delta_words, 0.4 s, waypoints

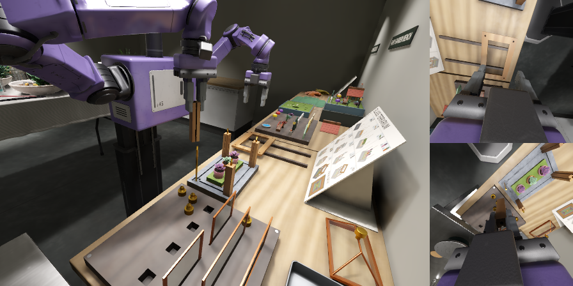R -44 134 496, 1 100 -1, 88 0 48, 21. L 184 185 828, 0 100 0, -85 0 53, 67. Base. Camera 392, 3 43 90, 100 -7 0

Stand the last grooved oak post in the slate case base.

R right 7 down 26 away 32 tipaway 1 ccw 29 close 21 L right 0 B500500500
